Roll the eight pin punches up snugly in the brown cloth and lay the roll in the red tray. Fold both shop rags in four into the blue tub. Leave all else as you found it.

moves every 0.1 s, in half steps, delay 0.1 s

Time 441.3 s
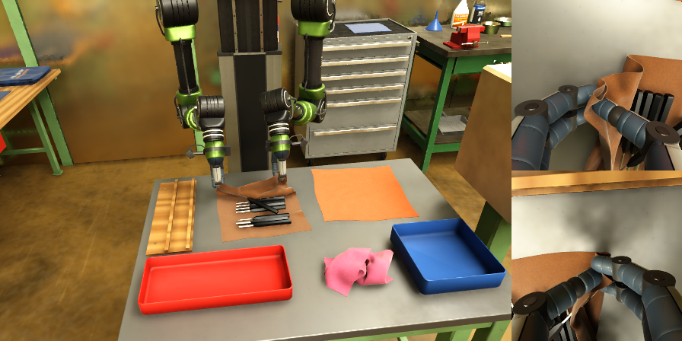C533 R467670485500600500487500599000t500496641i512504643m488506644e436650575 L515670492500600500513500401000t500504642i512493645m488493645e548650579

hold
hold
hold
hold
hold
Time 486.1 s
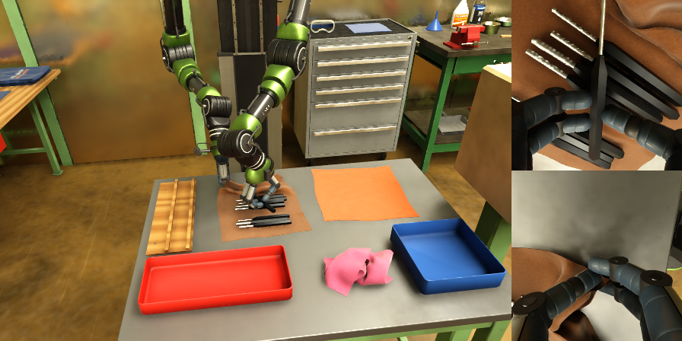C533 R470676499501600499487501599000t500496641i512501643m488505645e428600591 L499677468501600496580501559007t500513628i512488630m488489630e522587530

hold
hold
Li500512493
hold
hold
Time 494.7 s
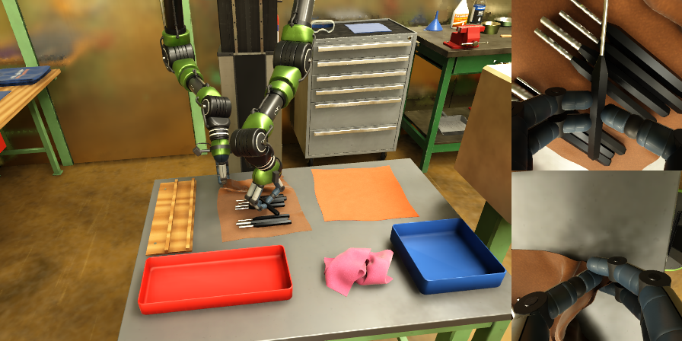C533 R469676500500600500487500599000t500497641i512500642m488505645e428600592 L502676465490599495578511562006t500512628i512488630m488489630e527589531

hold
hold
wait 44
R501498506t500521487i500487492m500480489 L502492502495506494500t500484490m500514492
R499498510t500518489i500489494m500482491 L504486504491510491500t500486492i500515490m500513493
R495498516t500517491i500491495m500483492 L506476505489516485500t500487493i500514491m500512494
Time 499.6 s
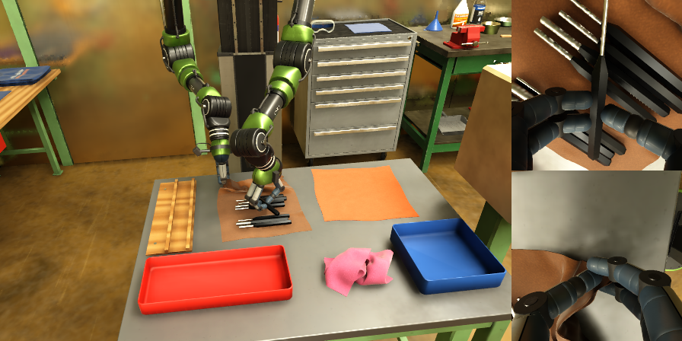C533 R469676500500600500487500599000t500497641i512500642m488505645e428600592 L502676465491599495578511562006t500512628i512488630m488489630e527589531

R494500521t500515492m500485493 L508470505487516485500t500488493
R494500521i500492495 L512468505486518483500t500488494i500513492m500511494
R495500516t500514493i500492496m500485493 L514472505487520485500t500489494i500512492
Rt500507496i500498498m500492496 L516478505491526487500m500510494
Rt500494502i500509502m500504500 L518484504497534490500i500511493
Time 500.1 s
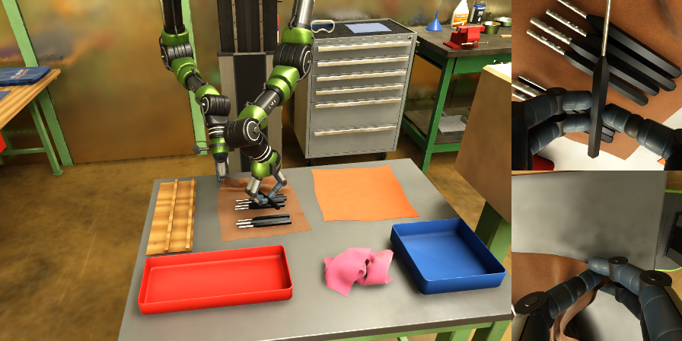C533 R468676503500600500487501599000t500497641i512501643m488506645e426599594 L504671465500599487586507551007t500513629i512489630m488489630e527592538

Rt500484504i500517503m500512501 L523488506501542492500
R500496502t500488504i500511503m500508501 L525490508503546494500
R500488504t500485502i500514502m500513501 L529492510503546494500
R500476504t500494501i500505501m500505501 L531492509503546494500
R500466502t500489500i500511500m500511500 L533494509503546494500
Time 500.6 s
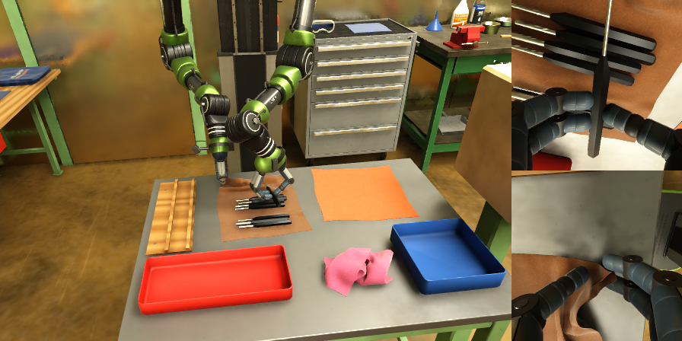C533 R468676503500600500487500599017t500482645i512516646m488516646e426599595 L508669466501599487596502526007t500513629i512489629m488489630e530595544

R502462502t500497500i500504500m500504500 L533494509504546496500
R504466498t500490500i500511500m500511500 L533494511504546496500
R509474493t500484500i500517500m500516500 L533494511504546496500
R515482487t500481500i500519500m500519500 L533494511503546494500i500510494m500509495
R522486480t500487500 L531496513503546494500
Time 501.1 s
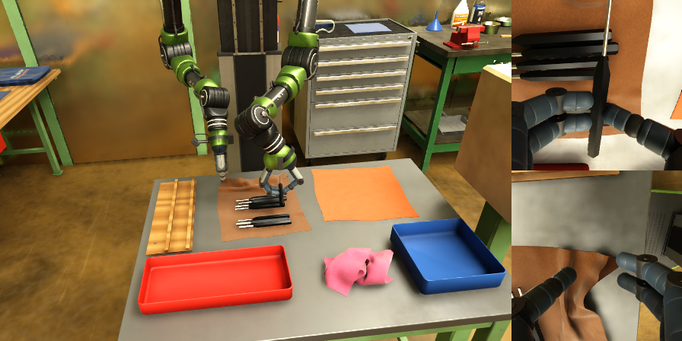C533 R468670503500600499487501599046t500468646i512531647m488531647e425599596 L514668468501599489600499495007t500513629i512489629m488489630e534598551

R530488471 L529496514501546494500
R535488465 L527496512502546496500
R541490460m500501500 L527498512502546496500
R543490458 L525498512504548498500
R546492456 L525498514504548498500
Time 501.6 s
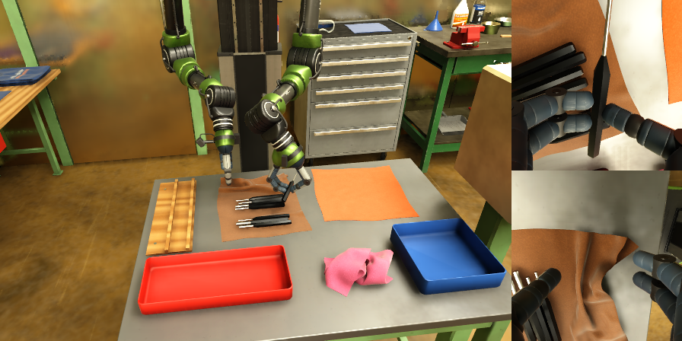C533 R474667497500600500487500599071t500455646i512544647m488544647e428601589 L520667470501600491593496463007t500513629i512489629m488489630e539600559

R548492456 L523498516504548498500
R547496458 L523498516502546498500
R545496462 L526498518502546498500t500488493i500510495
R545498464 L524498518502546498500
R547500466 L524498518502548498500
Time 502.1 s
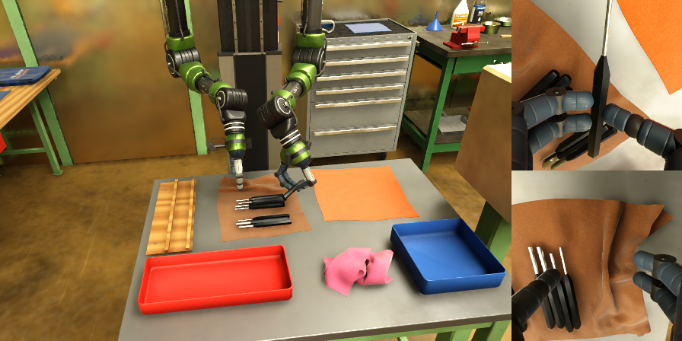C533 R483666488500600500487500599071t500455646i512544647m488544647e435602578 L525667472500600494576496435007t500513629i512489629m488489630e543601567

R551502463 L522498518504548498500
R555506461 L521498516504548500500
R557508461 L519498516504546500500
R557508463 L517498515502546500500
R553508467 L515498513502546498500
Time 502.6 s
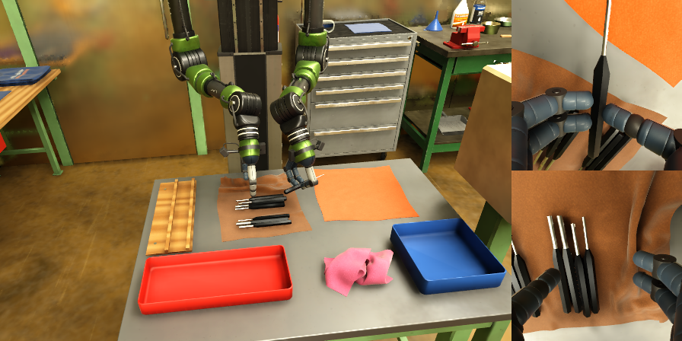C533 R493667481500600500487500599071t500455646i512544647m488544647e442601568 L529667475499600497551498414007t500513629i512489630m488489630e546602575

R548508472 L513498511502548498500
R536506479 L509498509504548498500
R527504486 L505498508504544500500
R513502493 L502498504502532500500
R506500497
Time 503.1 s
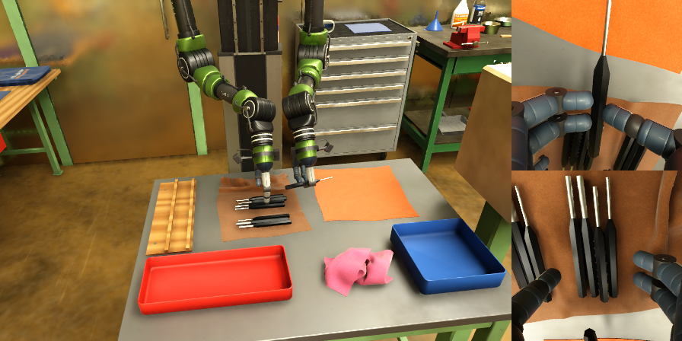C533 R503669475500600500487500599071t500455646i512544647m488544647e448599560 L532667477500600499521499402007t500513629i512489630m488489630e547601579

hold
Lt500488492i500509496
hold
hold
R500508502 L502498504
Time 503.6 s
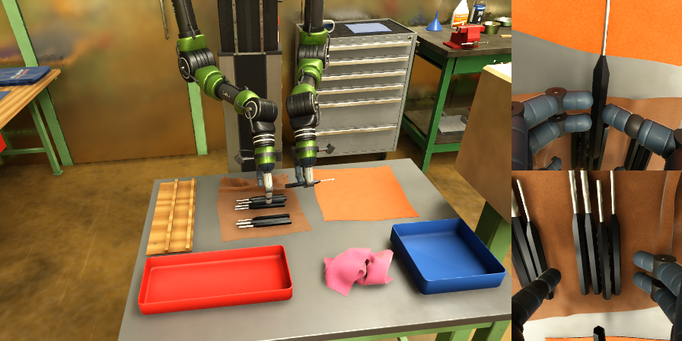C533 R503669474500600500487500599071t500455646i512544647m488544647e449599560 L532667477500600500513500401007t500513629i512489630m488489630e547601579

R498520504502500500500 L504498504
R498530504 L508498505
R498536504 L512498505
R498532504 L518498504
R498526504 L520498504
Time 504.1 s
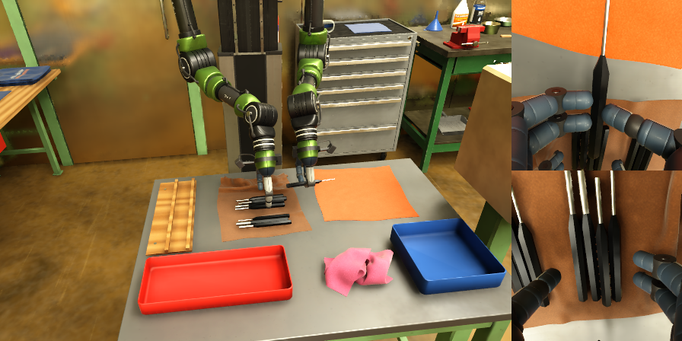C533 R503673475500600501487499599071t500455646i512544647m488544647e449599559 L533668478500600500513500401007t500513629i512488630m488489630e547601580

R500516502500500500500 L520498504
R500510502 L518498504
L516498503
L512498503
R498500502
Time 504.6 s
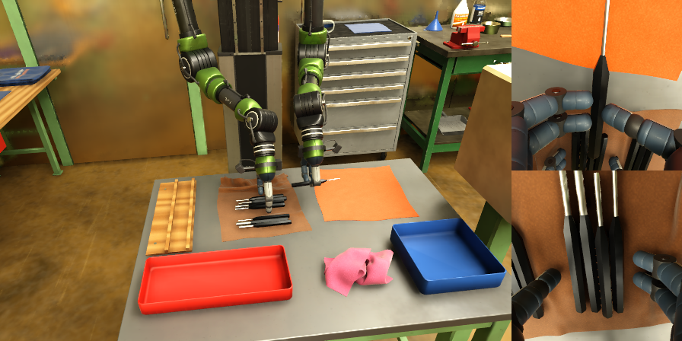C533 R503677475500600501487499599071t500455646i512544647m488544647e450599558 L537668478499600500513500401007t500513629i512488630m488489630e547601581

hold
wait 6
Rt500501500i500499500m500499500
Rt500505500i500496500m500496500
Rt500501500i500499500m500499500
Rt500505500i500496500m500496500
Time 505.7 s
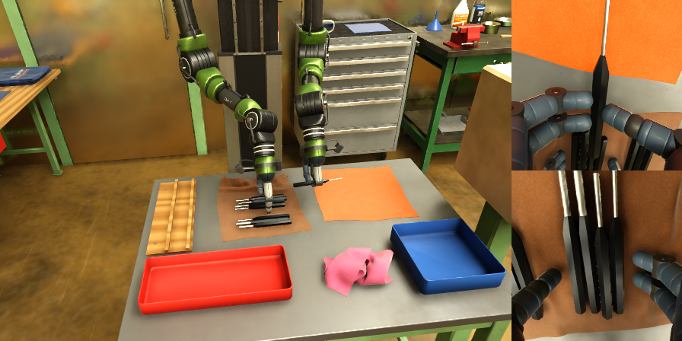C533 R503677475500600501487499599069t500457646i512543647m488543647e450599558 L538668478500600500513500401007t500513629i512488630m488489630e547601582

Rt500501500i500499500m500499500
Rt500505500i500497500m500496500
Rt500501500m500498500
Rt500503500i500497500m500497500
Ri500497500m500497500
Rt500504500
Ri500497500m500497500
Rt500503500
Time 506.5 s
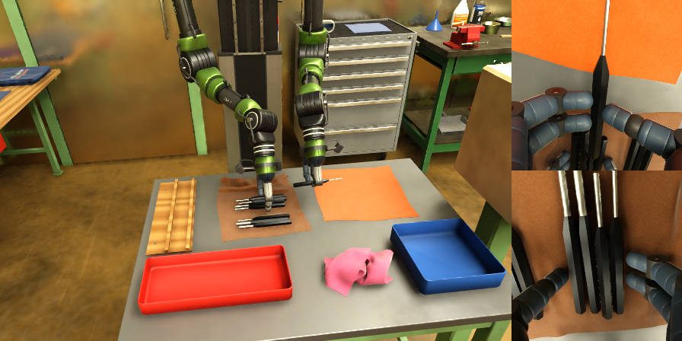C533 R503677475500600501487499599056t500464646i512537647m488537647e450599558 L538668478500600500513500401007t500513629i512488630m488489630e547601582

Rt500506498i500495499m500495499
Rt500500499i500498500m500498500
Rt500502500
Rt500499501i500498500m500499500
R498500502m500498500
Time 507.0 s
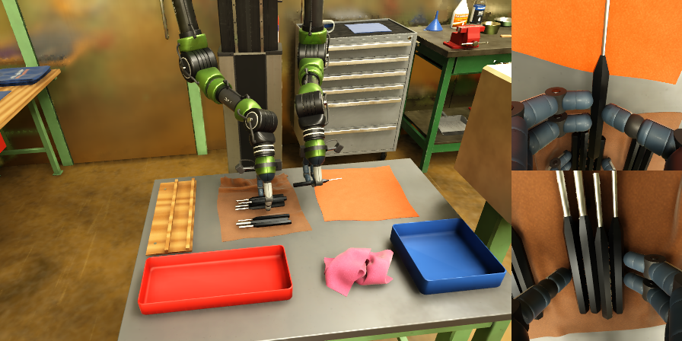C533 R503677475500600501487499599051t500466645i512534647m488534647e450599558 L538668478500600500513500401007t500513629i512488630m488489630e547601582

hold
Ri500498500m500498500 Lt500487491
Rm500498500
Rt500501500
hold
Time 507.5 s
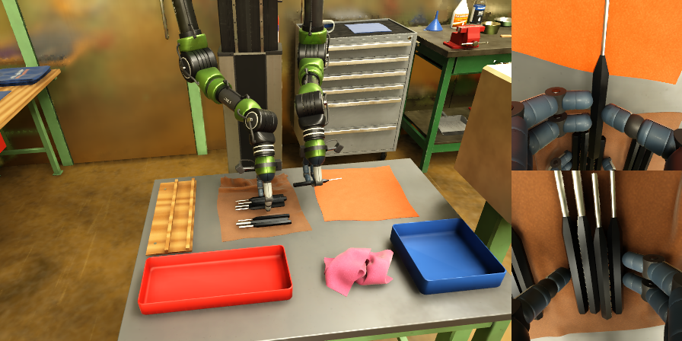C533 R503677475500600501487499599051t500465646i512533647m488533647e450599558 L538668478500600500513500401007t500513628i512488630m488489630e547601581

hold
R500500502
R504498500t500502500
R508498499
R512498497
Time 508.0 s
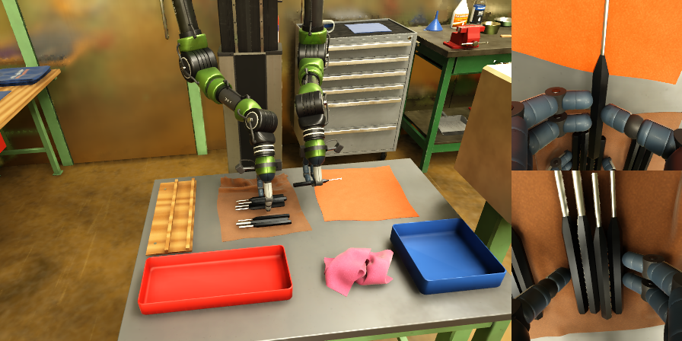C533 R503677475500600501487499599051t500465646i512533647m488533647e450599558 L538668478500600500513500401007t500512628i512488630m488489630e547601581

R514500497t500502499i500498500
R516500495m500498500
R516498495
R516498495
R514498497
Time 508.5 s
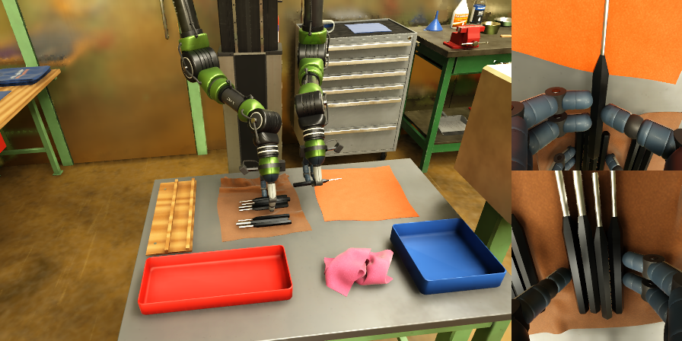C533 R506677474500600501487499599050t500466645i512533647m488533647e452598556 L538668478500600500513500401007t500512628i512488630m488489630e547601581

R510500497
hold
hold
hold
Ri500498499
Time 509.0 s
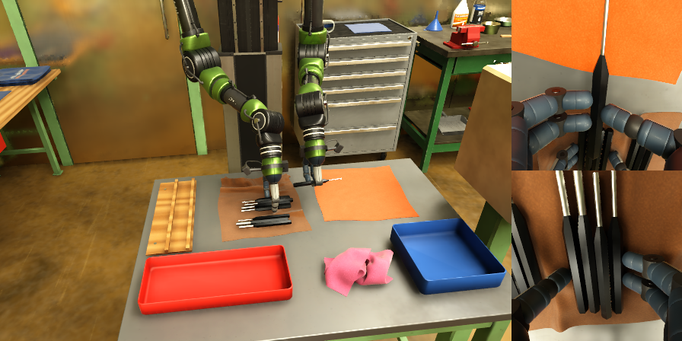C533 R508677473500600501487499599050t500466645i512533647m488533647e453597555 L538668478500600500513500401007t500512628i512488630m488489630e547601581

Rt500501500
hold
Rt500502501 Lt500489493
Rt500500501i500499500m500500499
Rt500499500i500501500
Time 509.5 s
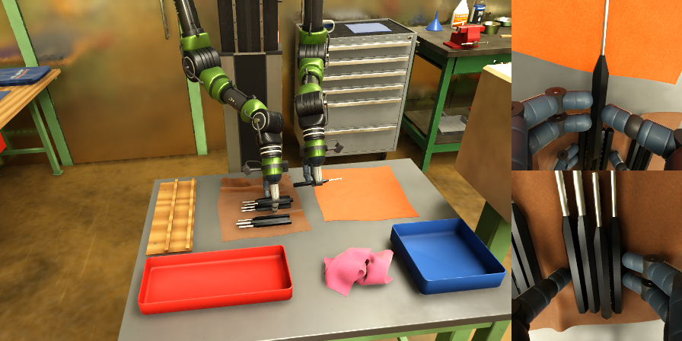C533 R508677473500600501487499599050t500466646i512533646m488533647e453597555 L538668478500600500513500401007t500512628i512488630m488489630e547601581

Rt500497500i500503500m500503500
R498498502i500503500
Rt500498500
hold
R498494502m500501500
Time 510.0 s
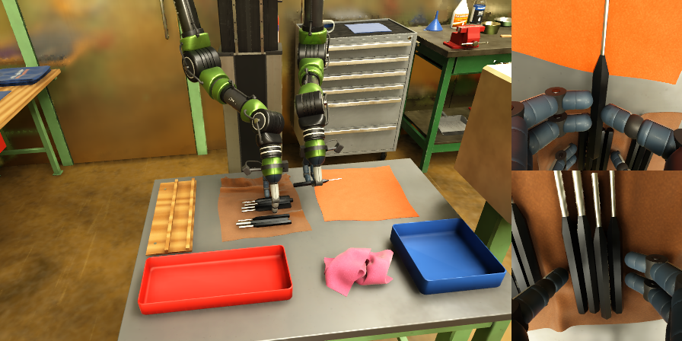C533 R508677473500600501487499599056t500463646i512536646m488536647e453597555 L538668478500600500513500401007t500512628i512488630m488489630e547601581

R498486502
R498478502
R498474500
R498478498t500502499i500499500m500498500
R496486496t500506499i500496500m500496500
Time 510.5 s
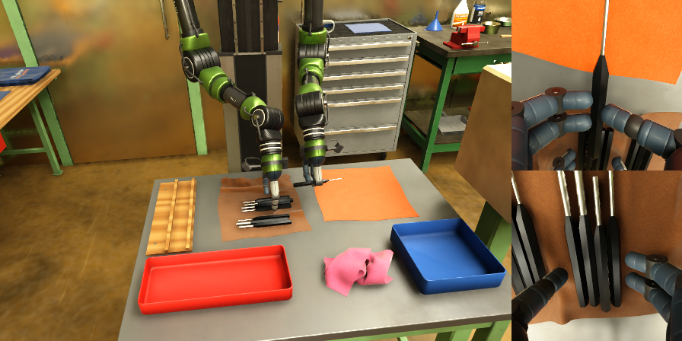C533 R508674473500600501487499599056t500462646i512536646m488536647e453598555 L538668478500600500513500401007t500512628i512488630m488489630e547601582

R495494490t500502500i500499500m500499500
R497496484t500504500i500497500m500497500
R496498478i500497500m500497500
R496498476t500504500i500495500m500495500
R494500474t500504500m500495500
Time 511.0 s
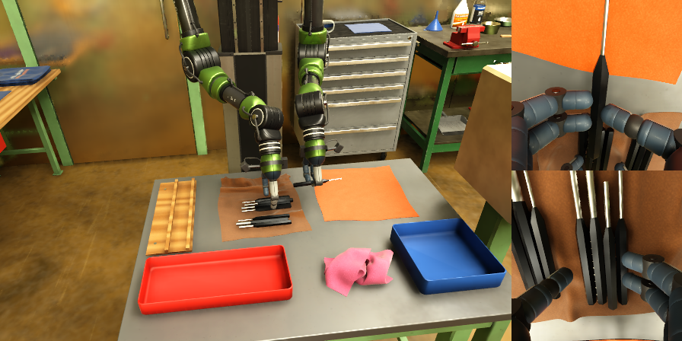C533 R507673470500600501487499599047t500468645i512532646m488532647e453597554 L538668478500600500513500401007t500512628i512488630m488489630e547601582

R494500472t500504500i500496500m500495500
R494500472t500504500i500496500m500495500
R496498474t500504500i500496500m500495500
R496498480t500504500i500496500m500495500
R497498486t500504500i500496500m500495500
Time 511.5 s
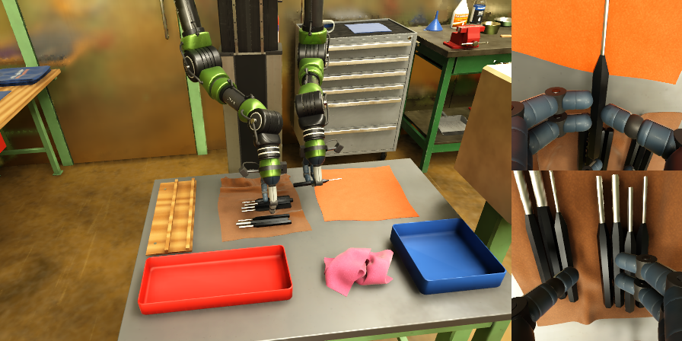C533 R506673464500600501487499599034t500474645i512526646m488525647e455596550 L538668478500600500513500401007t500512628i512488630m488489630e547601582

R497500490t500504500i500496500
R498506496t500501500i500499500m500499500
R498508500t500504499i500497499m500496499
R498508502t500501500i500499500m500499500
Rt500505499i500497500m500496499
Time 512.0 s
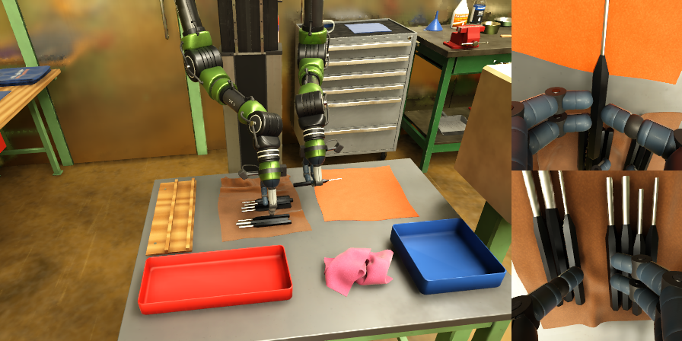C533 R506674462500600501487499599025t500479645i512522646m488520646e456595548 L538668478500600500513500401007t500512628i512488630m488489630e547601582

R498504502t500499501i500499501m500501501
hold
Rm500503501
hold
Rm500503500
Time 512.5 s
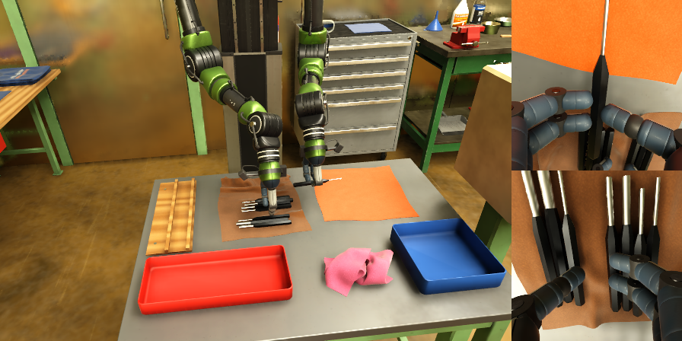C533 R506674462500600501487499599023t500480645i512521647m488519646e456595548 L538668478500600500513500401007t500512628i512488630m488489630e547601582

Rt500498500
hold
hold
Rt500498501m500499500
hold
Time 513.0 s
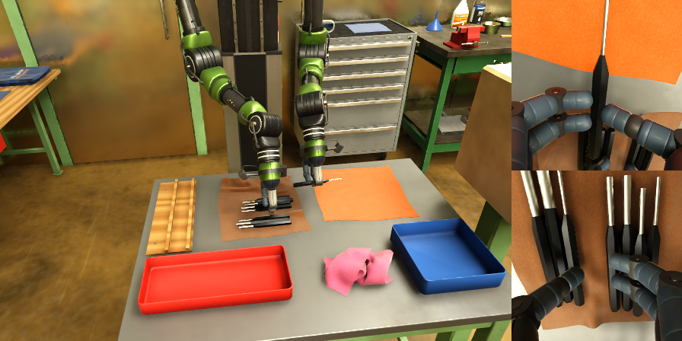C533 R506674462500600501487499599025t500479645i512520646m488522646e456595548 L538668478500600500513500401007t500512628i512488630m488489630e547601581

hold
R498502502
R498502500
R498502498t500498501
R500502496
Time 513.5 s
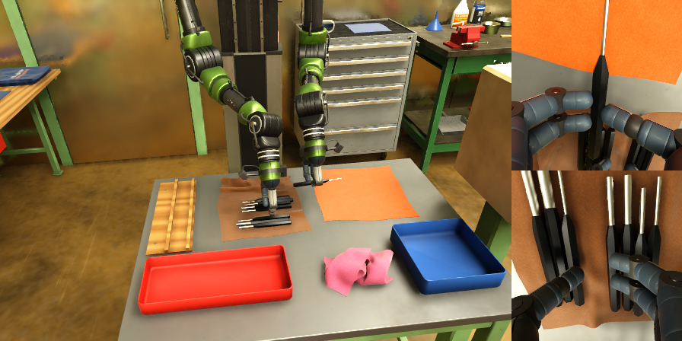C533 R506674462500600500487500599025t500479645i512520647m488520646e456595548 L538668478500600500513500401007t500512628i512488630m488489630e547601581

R499502492
R499502490 Li500510494
R499502488
R499502490
R499502492
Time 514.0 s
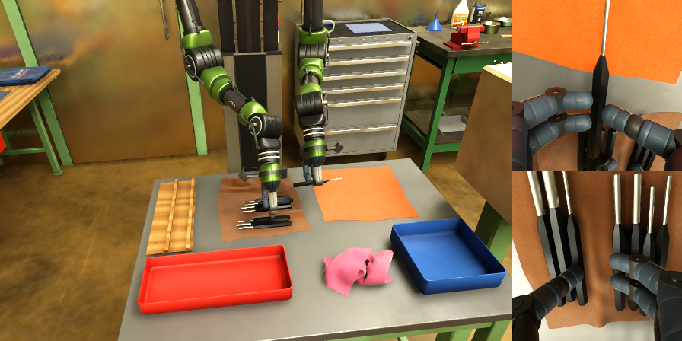C533 R507674460500600500487500599026t500477646i512521647m488520646e457594546 L538668478500600500513500401007t500512628i512488630m488489630e547601581

R499500494
R500498496
hold
Rt500500499
Rt500501499
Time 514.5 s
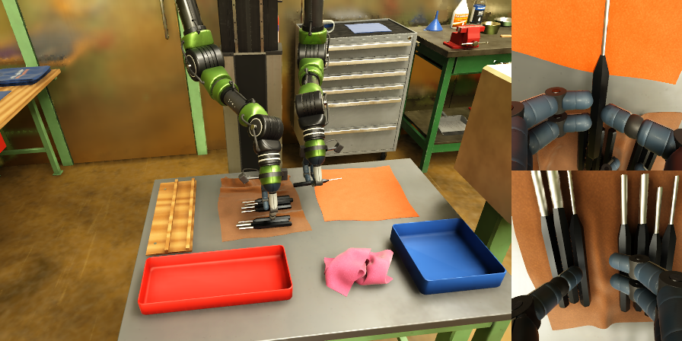C533 R507675459500600501487499599026t500477646i512521647m488520646e458593544 L538668478500600500513500401007t500512628i512488630m488489630e547601582

hold
Rt500501500
hold
hold
hold
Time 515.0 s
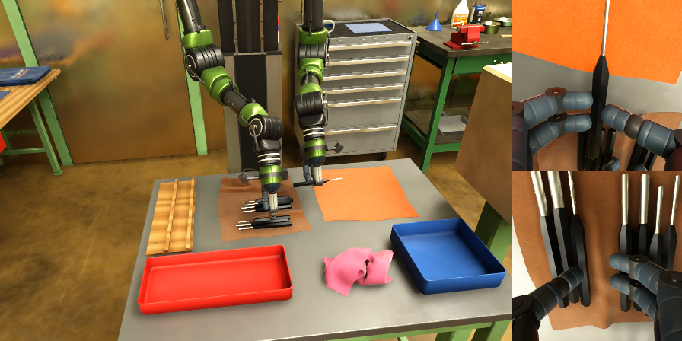C533 R507675459500600501487499599025t500478645i512521647m488520646e458593544 L538668478500600500513500401007t500512628i512488630m488489630e547601582

hold
hold
R498500500t500499500i500501500m500501500
Rt500497500i500503500m500504500
R498500498
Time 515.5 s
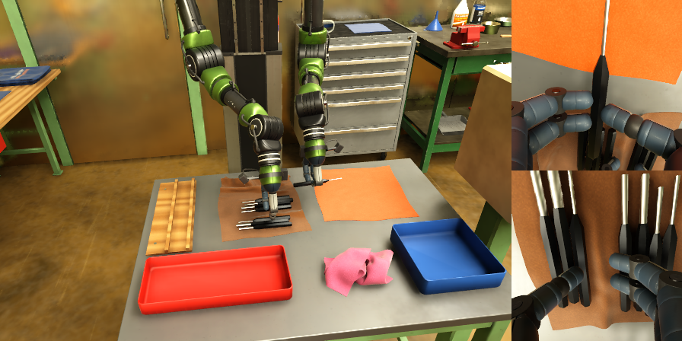C533 R507675459500600501487499599026t500478645i512521647m488521646e458593544 L538668478500600500513500401007t500512628i512488630m488489630e547601582

R498500496t500496500i500504500m500504500
R498500496t500495500i500504500m500503500
R497500494t500493500i500504500m500503500
R497500494t500492500i500504500m500504500
R497500492t500492501i500504500m500504500
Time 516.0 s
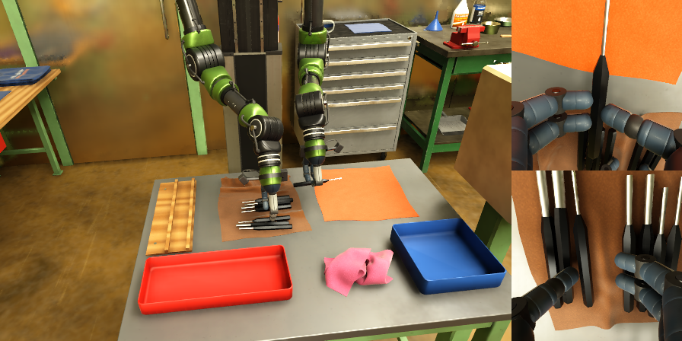C533 R506675457500600501487499599037t500472645i512527647m488526647e458593543 L538668478500600500513500401007t500512628i512488630m488489630e547601582

R497500492t500492501i500504500m500504500
R497500492t500491501i500505500m500505500
R497500490t500492500
R499498490t500492500i500505500m500505500
R499498490t500494499m500504500
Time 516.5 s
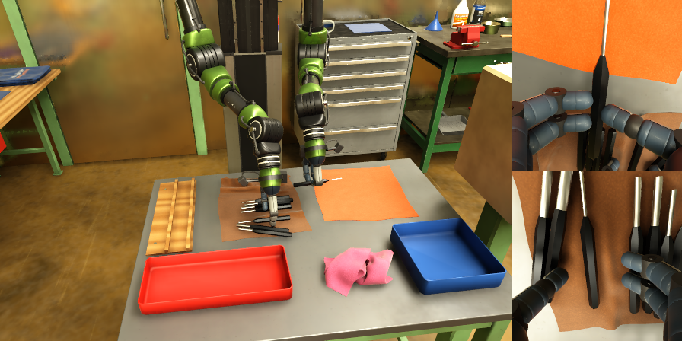C533 R506675456500600501487499599054t500462646i512533647m488533647e459592542 L538668478500600500513500401007t500512628i512488630m488489630e547601582

R499498492t500494499i500505500m500505500
R499498494t500498500m500504500
R499498494t500497500i500505500m500505500
R497498494t500499501
Rt500498500i500505500m500505500
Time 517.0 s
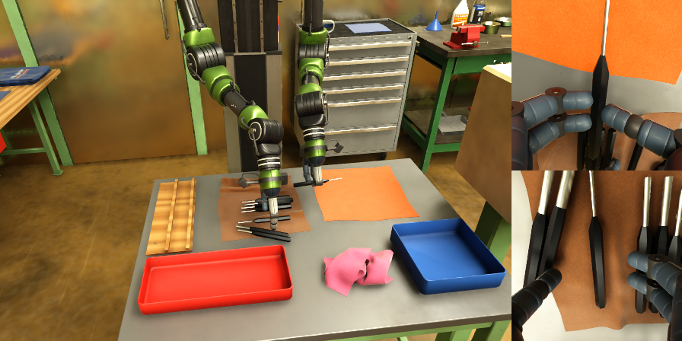C533 R506675454500600501487499599066t500456645i512539647m488539647e460591540 L538668478500600500513500401007t500512628i512488630m488489630e547601582

R498500498
Rt500499500
R500498500
R500498500
hold
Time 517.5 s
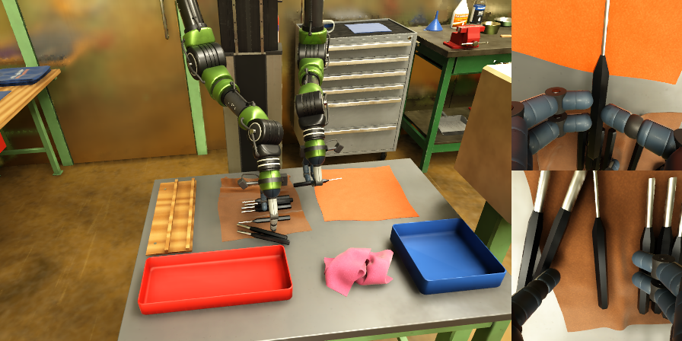C533 R506675453500600501487499599071t500454645i512543647m488543647e460590539 L538668478500600500513500401007t500512628i512488630m488489630e547601582

Rt500501500
hold
hold
hold
hold
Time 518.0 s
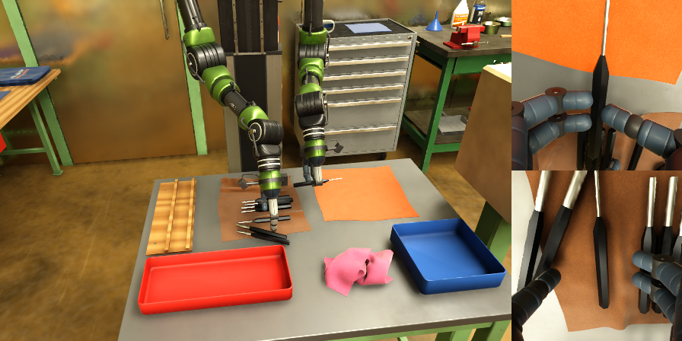C533 R506675453500600501487499599071t500455645i512543647m488543647e460590539 L538668478500600500513500401007t500512628i512488630m488489630e547601582

hold
hold
R496490504t500501500i500499500m500499500
R495480506t500504500i500497500m500497500
R491470509t500503500i500498500m500498500
